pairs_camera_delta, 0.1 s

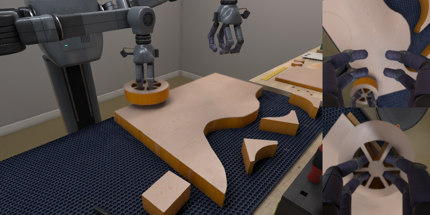R -63 -90 869, 3 88 48, 1 -48 88, 32, tips 22 -25 175, 22 26 175, -22 26 175, -22 -25 175. L 249 -217 825, 3 88 48, 27 45 -85, 35, tips 22 27 156, 22 -27 156, -22 -27 156, -22 27 156. Camera 456, -3 -88 -48

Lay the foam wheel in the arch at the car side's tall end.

R: position x=+3 y=+12 z=+12 rotation rx=+0.2 ry=+0.2 rz=-0.3 grip=-15 thumb thumb_x=+0 thumb_y=+2 thumb_z=+0 index index_x=+0 index_y=-3 index_z=-1 middle middle_x=+0 middle_y=-5 middle_z=-1 ring ring_x=+0 ring_y=+5 ring_z=-1 | L: position x=-1 y=+1 z=+0 grip=+1 thumb thumb_x=+0 thumb_y=+0 thumb_z=+0 index index_x=+0 index_y=+0 index_z=+0 middle middle_x=+0 middle_y=+0 middle_z=+0 ring ring_x=+0 ring_y=+0 ring_z=+0
